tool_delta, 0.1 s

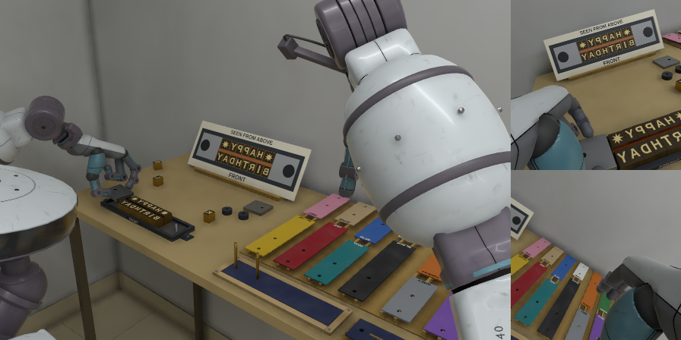R 176 275 670, 0 100 0, 64 0 77, 119, tips 21 -14 152, 30 130 154, 6 130 155. L -340 525 1116, 24 95 -20, -62 -1 -79, 28, tips 24 -25 134, 25 -91 136, 9 -56 79. Base. Camera 562, 0 38 92, 100 -1 0

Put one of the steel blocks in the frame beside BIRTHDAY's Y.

R500500500 L499500504500500500485t501487496i502513496m500500500 B500500500
